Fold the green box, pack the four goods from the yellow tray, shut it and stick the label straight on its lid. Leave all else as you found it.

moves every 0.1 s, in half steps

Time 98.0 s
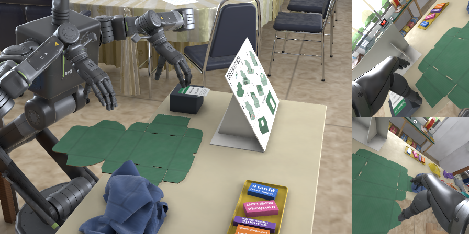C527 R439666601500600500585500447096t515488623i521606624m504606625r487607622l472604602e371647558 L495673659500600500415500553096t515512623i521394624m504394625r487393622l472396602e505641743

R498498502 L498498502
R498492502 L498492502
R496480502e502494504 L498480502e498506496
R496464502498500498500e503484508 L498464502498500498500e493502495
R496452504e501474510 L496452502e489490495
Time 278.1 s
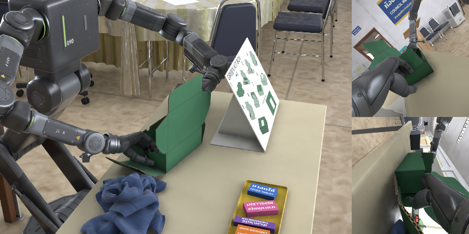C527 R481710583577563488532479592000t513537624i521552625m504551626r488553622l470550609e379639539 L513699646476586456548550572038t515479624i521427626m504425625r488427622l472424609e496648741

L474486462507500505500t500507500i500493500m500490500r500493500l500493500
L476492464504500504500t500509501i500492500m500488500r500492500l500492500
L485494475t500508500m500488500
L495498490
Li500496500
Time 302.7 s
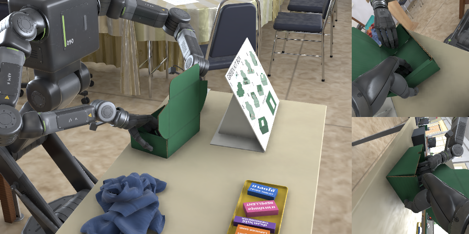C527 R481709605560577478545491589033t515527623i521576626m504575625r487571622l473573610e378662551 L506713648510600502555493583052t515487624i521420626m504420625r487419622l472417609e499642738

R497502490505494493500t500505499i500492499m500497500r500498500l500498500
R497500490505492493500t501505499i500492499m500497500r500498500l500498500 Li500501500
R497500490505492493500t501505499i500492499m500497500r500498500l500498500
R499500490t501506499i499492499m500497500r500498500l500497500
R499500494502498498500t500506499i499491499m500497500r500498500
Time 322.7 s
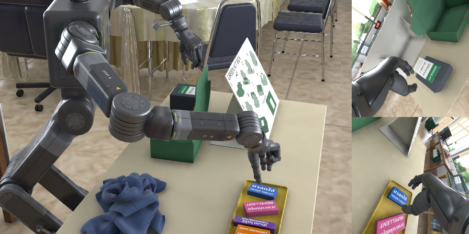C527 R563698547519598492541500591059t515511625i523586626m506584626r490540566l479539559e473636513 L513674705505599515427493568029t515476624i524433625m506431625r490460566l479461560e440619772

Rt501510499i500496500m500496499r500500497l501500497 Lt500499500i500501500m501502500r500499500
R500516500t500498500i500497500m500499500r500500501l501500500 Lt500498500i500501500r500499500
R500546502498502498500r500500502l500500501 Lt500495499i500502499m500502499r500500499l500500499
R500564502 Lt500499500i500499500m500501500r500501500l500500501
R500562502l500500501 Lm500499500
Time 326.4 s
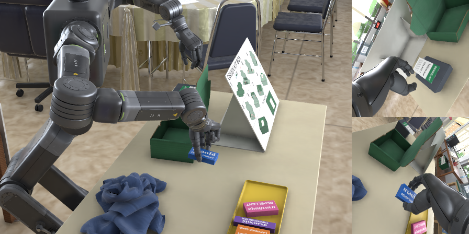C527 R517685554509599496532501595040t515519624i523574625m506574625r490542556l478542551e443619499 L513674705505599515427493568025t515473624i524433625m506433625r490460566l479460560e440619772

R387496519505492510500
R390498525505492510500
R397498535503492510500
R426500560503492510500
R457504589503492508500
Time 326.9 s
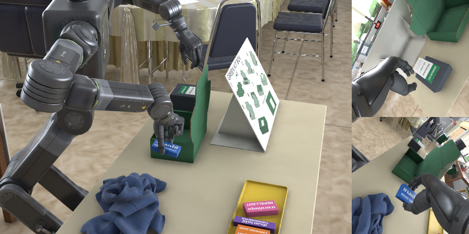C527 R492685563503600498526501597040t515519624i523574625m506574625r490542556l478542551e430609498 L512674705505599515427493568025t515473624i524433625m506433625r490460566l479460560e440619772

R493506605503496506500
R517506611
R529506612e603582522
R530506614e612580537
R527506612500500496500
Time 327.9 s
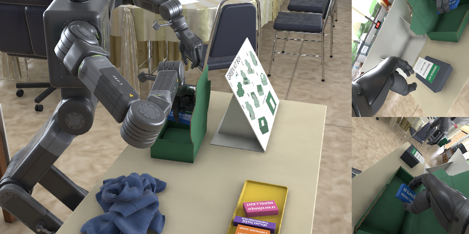C527 R503689625508600497523501597040t515519624i523574625m506574625r490542556l478542551e480646523 L513674706505599515427493568025t515473624i524433625m506433625r490460566l479460560e440619772

R515502565
R504500522
hold
hold
hold
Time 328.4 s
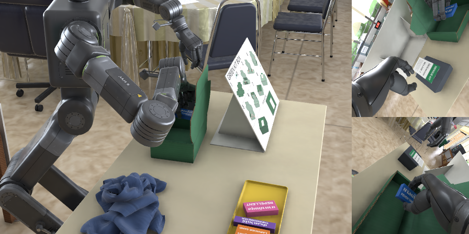C527 R504689630510599497524501597040t515519624i523574625m506574625r490542556l478542551e486650531 L513674705505599515427493568025t515473624i524433625m506433625r490460566l479460560e440619772

hold
R500500498
R500500496
hold
hold
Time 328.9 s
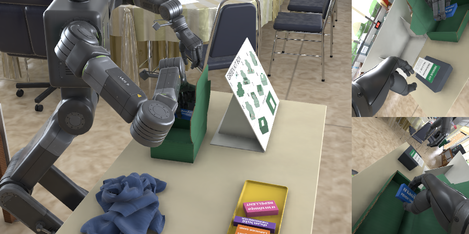C527 R504690630510599497524501597040t515519624i523574625m506574625r490542556l478542551e485649531 L513674706505599515427493568025t515473624i524433625m506433625r490460566l479460560e440619772

R500498498
R500504498500500498500
R500534498499500492500
R498570498497500486500
R496588498497500486500
R498586498499500488500e474536503
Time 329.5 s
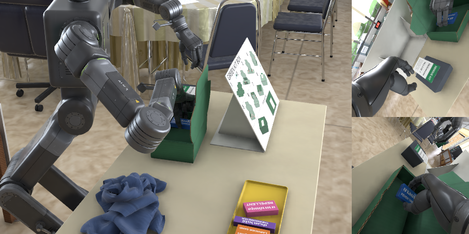C527 R505702630517598495524501597040t515519624i523574625m506574625r490542556l478542551e481656531 L513674706505599515427493568025t515473624i524433625m506433625r490460566l479460560e440619772

R498570498
R500550498t501511498i500495499m499495499
R500524498t500504500i500498500m500498500
Rt500499500i500501500m500501500
Rt500499500i500502500
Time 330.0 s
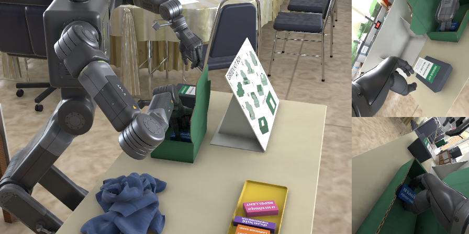C527 R504713630520598495524500597043t515517625i523575625m506575625r490542556l478542551e478660531 L513674706505599515427493568025t515473624i524433625m506433625r490460566l479460560e440619772

Rt500499500i500503500m500502500
Rt500498500i500503500m500503500
Rt500495500i500507501m500506500r500499502l500499501
Rt501495500i500509501r500497503
Ri501510501r500499506l501498505
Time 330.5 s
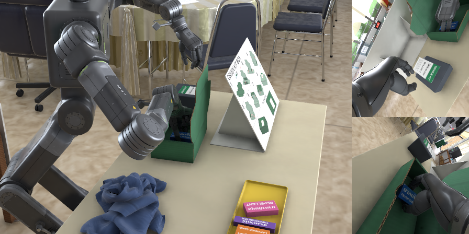C527 R504713630520598495524500597053t515512625i523579625m506581625r490540558l478541552e478660531 L513674706505599515427493568025t515473624i524433625m506433625r490460566l479460560e440619772

Rt500499500i501509500r500499504l501499503
Ri501508500r500500503l500499503
Rr500500502l500499504
Ri501504500r500500502
Rr500500502l501500503
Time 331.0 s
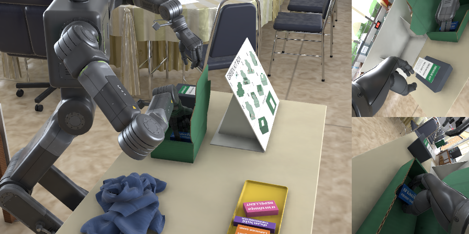C527 R504713630520598495524500597057t515512625i523585626m506582625r490540563l478539558e478660531 L513674706505599515427493568025t515473624i524433625m506433625r490460566l479460560e440619772

Ri501502500r500500502
Ri501501500r500500502
hold
Ri501500500
hold
R500494498i501499500
R500454500
R502408496500500502500i500498500
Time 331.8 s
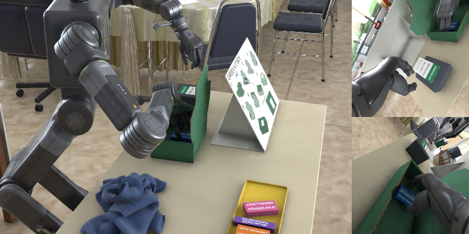C527 R504707630520598495524500597057t515512625i525584625m506582625r490540566l479539559e479659531 L513674706505599515427493568025t515473624i524433625m506433625r490460566l479460560e440619772

R498388482501500510500i499497500
R494396460502502516500
R487426431504500520500
R480458402504500520500
R475482388503500514500
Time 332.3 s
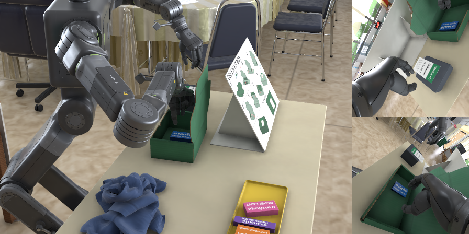C527 R501687614507600498524501597055t515512625i524582625m506582625r490540566l479539559e476643518 L513674706505599515427493568025t515473624i524433625m506433625r490460566l479460560e440619772

R472492384503500510500
R472496384
R474498386501500506500
R474498386501500506500
R474496386
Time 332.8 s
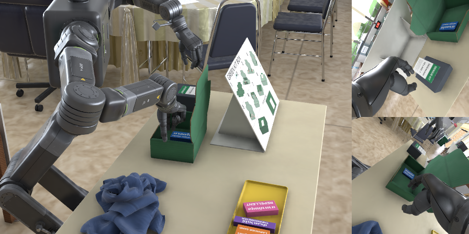C527 R494687587502600499524500597055t515512625i524582625m506582625r490540566l479539559e447623500 L513674705505599515427493568025t515473624i524433625m506433625r490460566l479460560e440619772

R476496384500496500500
R485498387499492494500
R511500394499488490500
R544502403499484488500
R574504420499482488500
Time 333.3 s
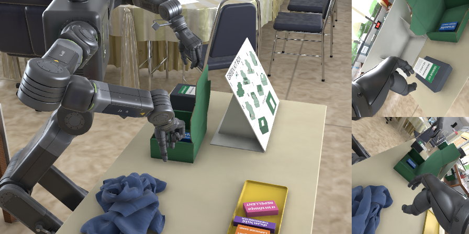C527 R496686556510600500515499599055t515512625i524582625m506582625r490540566l479539559e429608498 L512674705505599515427493568025t515473624i524433625m506433625r490460566l479460560e440619772

R594504438499484486500
R603506449499484486500
R606504451497484486500
R606504451496484484500
R604504451498486484500e566538513
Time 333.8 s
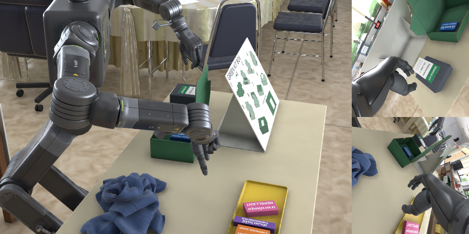C527 R523688541522597501500499600055t515512625i524582625m506582625r490540566l479539559e443619499 L513674705505599515427493568025t515473624i524433625m506433625r490460566l479460560e440619772

R604504451498486484500
R603504449499486486500
R603508449497486486500
R600514452497488486500
R586538459497492492500
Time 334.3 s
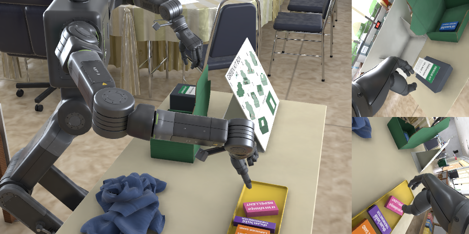C527 R548690530533594504488500599055t515512625i524582625m506582625r490540566l479539559e464630507 L513674705505599515427493568025t515473624i524433625m506433625r490460566l479460560e440619772

R565560469
R536546482498500498500
R511518493
hold
hold
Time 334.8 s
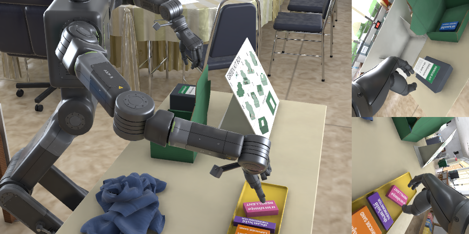C527 R557698525534594504487500599055t515512625i524582625m506582625r490540566l479539559e475635515 L513674705505599515427493568025t515473624i524433625m506433625r490460566l479460560e440619772

hold
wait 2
R500498502
hold
hold
R500530504i500501500m500501500
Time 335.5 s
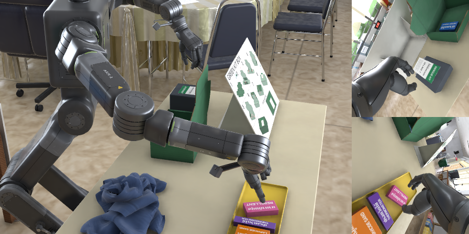C527 R557698525534594504487501599055t515512625i524582625m506582625r490540566l479539559e475635514 L513674705505599515427493568025t515473624i524433625m506433625r490460566l479460560e440619772

R500560504
R500568504e521528524
R500554500e518522522
R498532500500500500500e512512515
Re504504504
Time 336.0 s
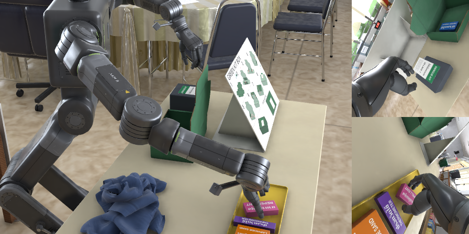C527 R557712526534594504487500599056t515512625i524583625m506582625r490540566l479539559e479641520 L513674705505599515427493568025t515473624i524433625m506433625r490460566l479460560e440619772

hold
Rt500503500i500497500m500497500
R500500500t500508500i500492500m500492500
Rt500512500i500488500m500488500
Rt500502500i500499500m500499500
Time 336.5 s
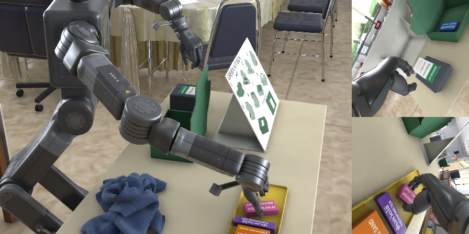C527 R557712526534594504487500599043t515518625i524576626m506575625r490540566l479539559e479641520 L513674705505599515427493568025t515473624i524433625m506433625r490460566l479460560e440619772

Rt501506499i500498499m500498499r500500499l500500499
Rt501512498i500497499m500496498r500500497l500500497
Rt501514497i500494499m500493498
Rt501512498r500500497l501501497
Rt500513497i499492499m500491498r500500497l501501498
Rl501501498
Rr500500497l500500498
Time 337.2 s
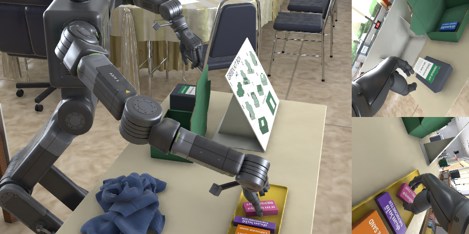C527 R557712526534594504487500599040t515520624i523575625m507575625r490540560l479540554e479641520 L513674705505599515427493568025t515473624i524433625m506433625r490460566l479460560e440619772

hold
Rm499493498r500501497l500500498
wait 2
R500472500r499501499l500501499
R500442500
R496412502
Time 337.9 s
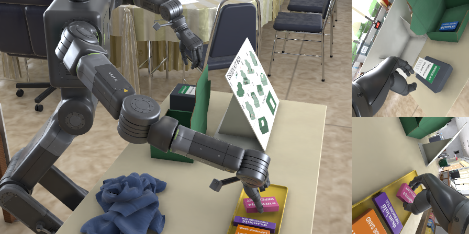C527 R557707526534594504487500599040t515520624i523575625m506575625r490541557l478541552e477639517 L513674705505599515427493568025t515473624i524433625m506433625r490460566l479460560e440619772

R487398507r500501499l500501499
R464404518501506506500
R437424533501512512500
R414456543502516516500e417456450
R402480548502516516500
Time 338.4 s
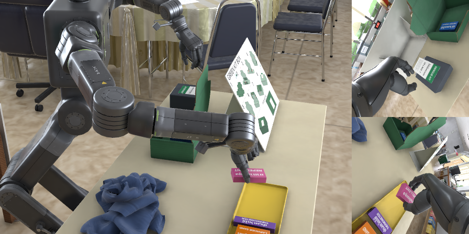C527 R545687532528596501495500600040t515520624i523575625m506575625r490542556l478542551e462627505 L513674705505599515427493568025t515473624i524433625m506433625r490460566l479460560e440619772

R399492550504516516500
R399494550504516516500
R399496550504516518500
R399496550502516518500
R399496550502516518500
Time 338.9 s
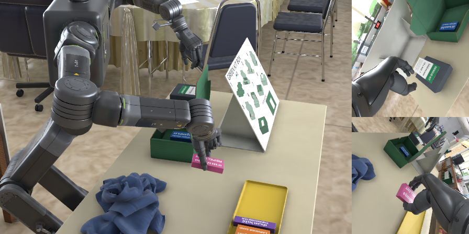C527 R518685545514599500510499600040t515520624i523575625m506575625r490542556l478542551e442618499 L513674705505599515427493568025t515473624i524433625m506433625r490460566l479460560e440619772

R400494548502516516500
R401496550502516516500
R405496556502516516500
R423498574503510512500
R447500590503506506500
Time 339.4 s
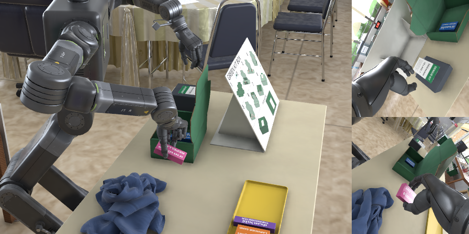C527 R493685560501600500523500597040t515520624i523575625m506575625r490542556l478542551e429609498 L513674705505599515427493568025t515473624i524433625m506433625r490460566l479460560e440619772

R480504603500502502500
R507506610
R522508614500500498500
R523508612499500494500e601574524
R523508612499500486500e604572536
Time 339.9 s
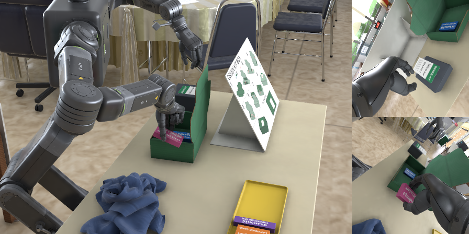C527 R493687588502600499524501597040t515520624i523575625m506575625r490542556l478542551e448624501 L513674705505599515427493568025t515473624i524433625m506433625r490460566l479460560e440619772

R521508610496500482500
R519508611496500480500
R521504604496502480500t499514498r500501500
R513502565499502488500
R504500524
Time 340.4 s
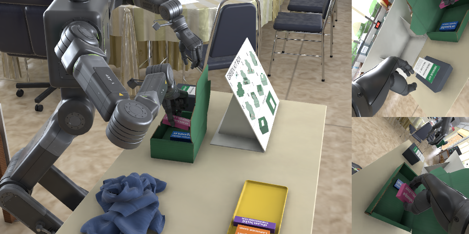C527 R499689614516599496524500597040t514520624i523575625m506575625r490543556l478542551e473642516 L513674706505599515427493568025t515473624i524433625m506433625r490460566l479460560e440619772

hold
R500500496
R500506496500500496500
R500536498497500486500
R496570498494500479500t502514497i500494499
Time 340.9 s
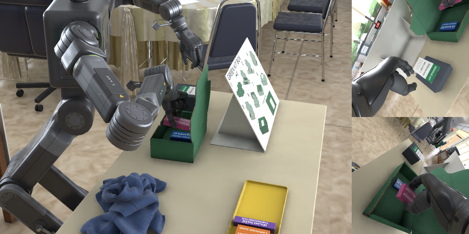C527 R499692614521598495524500597040t513519624i523575625m506575625r490543556l478542551e472644516 L513674706505599515427493568025t515473624i524433625m506433625r490460566l479460560e440619772

R494586499494500479500
R496586498496500482500
R498570498499500488500
R498550498t501510499i500495500m500494499
R500526498t500504500i500498500m500498500
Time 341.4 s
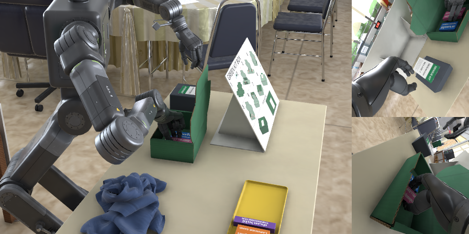C527 R499711614533594492524500597041t514519624i524575625m506575625r490543556l478542551e465655518 L513674706505599515427493568025t515473624i524433625m506433625r490460566l479460560e440619772

Rt500499500i500501500m500501500
Rt500499500
Rt500499500i500502500m500502500
Rt500498500i500503500m500503500
Rt500495500i500506500m500505500r500499501l500499501
Ri500506500r500500503
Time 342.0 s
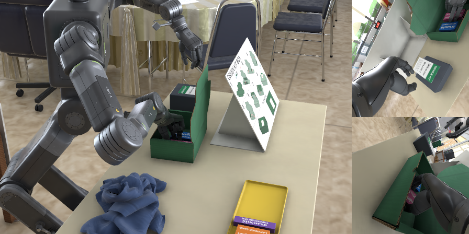C527 R499712614533594492524500597051t514514625i524580625m506580625r490542557l478541551e465656518 L513674706505599515427493568025t515473624i524433625m506433625r490460566l479460560e440619772

Rt501497500i500503500r500499504l501498505
Rr500498507l501499503
Rl501499506
Rr500499504
Rr500500502l500499504
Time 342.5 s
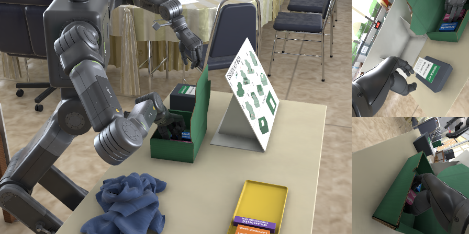C527 R499712614533594492524500597054t515512625i524582625m506581625r490540565l479539559e465656518 L513674706505599515427493568025t515473624i524433625m506433625r490460566l479460560e440619772

Rr500500502
hold
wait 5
R502452500500500504500
R504406496501500508500
R502388482504500518500e526426475
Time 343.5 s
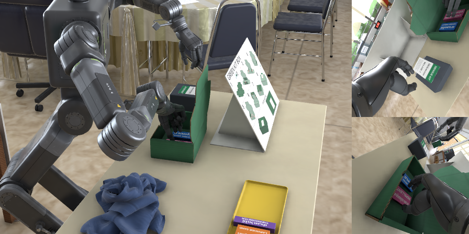C527 R499700613530595493524500597054t515512625i524582625m506581625r490540566l478539560e467651517 L513674706505599515427493568025t515473624i524433625m506433625r490460566l479460560e440619772

R498400464507500527500t500497500i500502500m500503500
R493426432507500533500t500496500i500504500m500504500
R485456407507498533500t500497500i500502500m500502500
R481476391507500525500t500493500i500506500m500506500
R481488387506502516500t500497500i500502500m500502500
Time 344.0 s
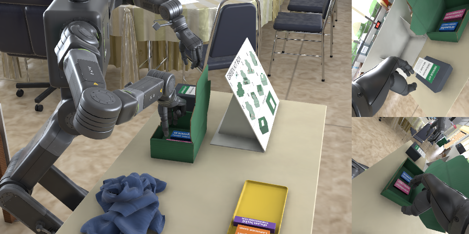C527 R494686593505600499524500597066t515506625i524587625m506587625r490540566l478539560e455628503 L513674705505599515427493568025t515473624i524433625m506433625r490460566l479460560e440619772

R478496386503502510500t500493500i500507500m500507500
R478498386501500506500t500498500i500503500m500503500
R485498389500500504500t500493500i500507500m500508500
R495498388500502504500t500497500i500502500m500503500
R515500392498518504500t500492500i500507500m500507500
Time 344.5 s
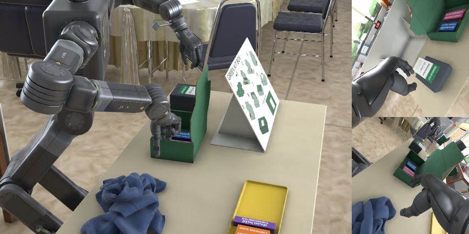C527 R490686563501600500526500596080t515499625i524594625m506594625r490540566l478539560e430610498 L513674705505599515427493568025t515473624i524433625m506433625r490460566l479460560e440619772

R540500397498538502500t500491499i500507500m500509500
R561502407498554500500
R574504416498564500500i500504500
R582504421496568498500i500503500
R585504423496568498500
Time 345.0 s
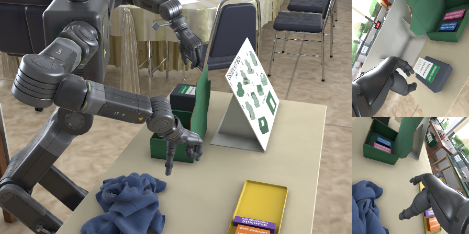C527 R507687539500600498572501570096t515491624i524603625m506603625r490540566l478539560e425606498 L513674705505599515427493568025t515473624i524433625m506433625r490460566l479460560e440619772

R583504423496568498500
R583504423496568498500
R583504423496568496500
R585504425496568496500
R585502423496568496500
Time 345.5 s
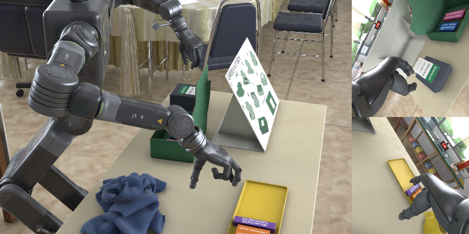C527 R528688518499600496599502516096t515491624i524602625m506603625r490540566l478539560e433611498 L513674705505599515427493568025t515473624i524433625m506433625r490460566l479460560e440619772

R587502423496568496500
R585506423496566498500
R583512427496560498500e574548515
R570536439496538498500
R554556454
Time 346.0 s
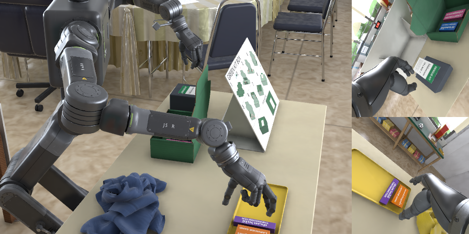C527 R548694499497600494595501469096t515491624i524602625m506603625r490540566l478539560e449623500 L513674705505599515427493568025t515473624i524433625m506433625r490460566l479460560e440619772

R530548475
hold
hold
hold
hold
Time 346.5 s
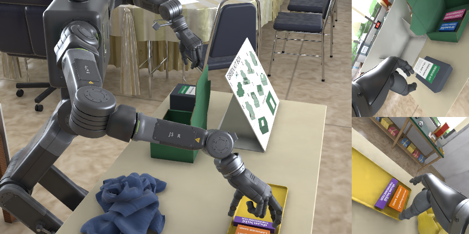C527 R550698497498600494595500469096t515491624i524602625m506603625r490540566l478539560e453627502 L513674705505599515427493568025t515473624i524433625m506433625r490460566l479460560e440619772

hold
hold
R500498504
R500498504
hold
hold
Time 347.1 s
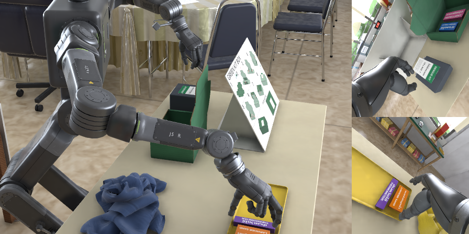C527 R550698497498600494595500469096t515491624i524602625m506603625r490540566l478539560e453627502 L513674705505599515427493568025t515473624i524433625m506433625r490460566l479460560e440619772

R498528502
R498556502
R498564502498498498500
R500552500
R498530500500500500500
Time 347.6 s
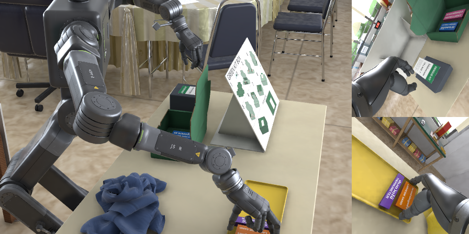C527 R550710497498600493595499470096t515491624i524602625m506603625r490540566l478539560e455631504 L513674705505599515427493568025t515473624i524433625m506433625r490460566l479460560e440619772

R498510502
hold
Rt500505501i500499500m500497500
Rt500508501i500494500m500491500
Ri500491499m500488500
Rt500504500i500505499m500495500
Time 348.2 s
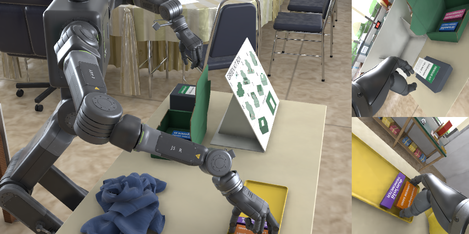C527 R550711498498600493595500470083t515497625i524595626m506595625r490540566l478539560e456632504 L513674705505599515427493568025t515473624i524433625m506433625r490460566l479460560e440619772

Rt500501500i500505499
Rt500507501i500499500m500499500r500500499l500500499
Rt500513501i500491501m500495500r500500497l501500497
Rt500515501i500495500m500493500
Ri500497500m500493500r500500497l501501497
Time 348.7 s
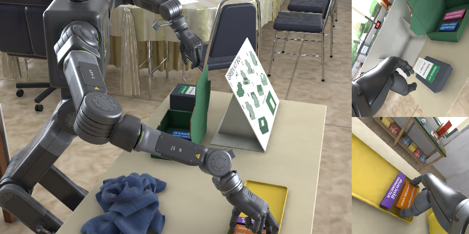C527 R550711498498600493595500470082t515499625i524596627m506594625r490540564l479539557e456632504 L513674705505599515427493568025t515473624i524433625m506433625r490460566l479460560e440619772

R502502500i500497500r500500497l501501497
R502504500i500497500r500500497
Ri500497500r500500497l500500498
hold
Rt501515502i500498500r500501497l500500498
